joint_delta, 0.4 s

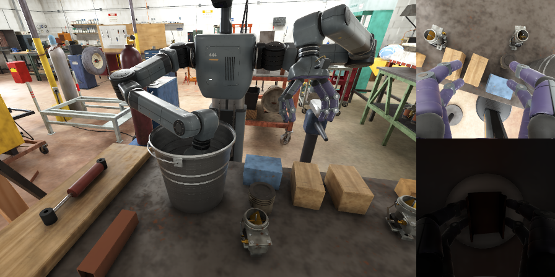R joints 75 27 -88 87 -112 85 -39, 600 -9 32, 13 -9 -99, 16 -98 11, 76, tips 22 -46 176, 22 49 176, -22 49 176, -22 -46 175. L joints 74 93 -53 128 -96 89 -38, 498 334 309, 41 10 -91, 28 -96 2, 96, tips 22 58 176, 22 -58 176, -22 -58 176, -22 58 176. Torso joints 747. Camera 1146 169 558, -85 -21 -48, -23 97 -1

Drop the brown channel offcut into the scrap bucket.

R523508514520518529503512t500492500i500504500m500505500r500492500 L500500500500500500500501t500500500i500499500m500500500r500500500
